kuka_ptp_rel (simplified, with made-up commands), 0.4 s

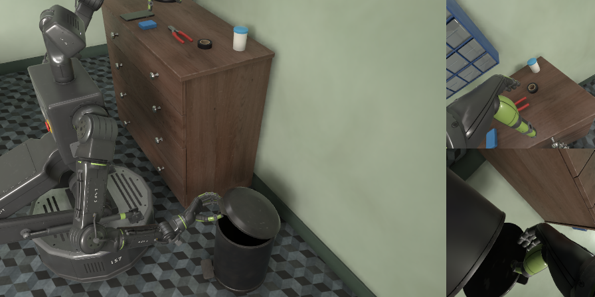R joints -32 32 0 93 32 40 -92, 379 -416 415, 80 -58 17, 57 81 10, 40, tips 15 19 124, 21 74 126, 4 74 125, -13 75 122, -26 83 108. L joints 133 29 -69 82 90 -103 57, 435 105 1009, 13 -14 -98, -99 4 -14, 96, tips 15 12 123, 21 -106 124, 4 -106 125, -13 -107 122, -28 -104 102. Torso joints 26. Camera -146 -1109 1465, 45 61 -65, 83 -55 6

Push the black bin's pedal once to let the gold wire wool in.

R: PTP_REL {A1 -9.43, A2 -1.86, A3 -1.16, A4 4.08, A5 -3.01, A6 8.01, A7 -0.55}
R: GRIP(40.7)
R: SET_little({little_x -1.2, little_y -3.5, little_z 0.5})
L: PTP_REL {A1 -0.03, A2 0.02, A3 0.00, A4 0.06, A5 0.00, A6 0.01, A7 0.04}
